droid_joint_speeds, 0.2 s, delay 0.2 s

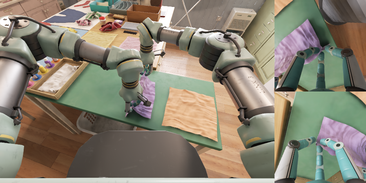R joints 91 9 -97 62 -118 102 39, 603 -43 83, 0 0 -100, -95 30 0, 12, tips 0 -24 147, 8 3 146, -9 3 146. L joints 99 17 -105 117 -115 89 -124, 390 24 82, 0 -1 -100, -96 30 0, 11, tips 0 24 146, 9 -5 147, -7 -1 145. Torso joints 322. Base. Head 0 52. Camera 102 0 550, 62 0 -79, 0 -100 0

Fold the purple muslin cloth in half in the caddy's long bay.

[0.02, 0.00, 0.00, 0.00, 0.01, 0.01, -0.01, 1.00, 0.000, 0.000, 0.000, 0.000, 0.000, 0.000, 0.000, 0.000, 0.000, 0.02, 0.00, 0.01, 0.01, 0.02, 0.01, 0.00, 1.00, 0.000, 0.000, 0.000, 0.000, 0.000, 0.000, 0.000, 0.000, 0.000, 0.000, 0.000, 0.000, 0.00, 0.00, 0.00]
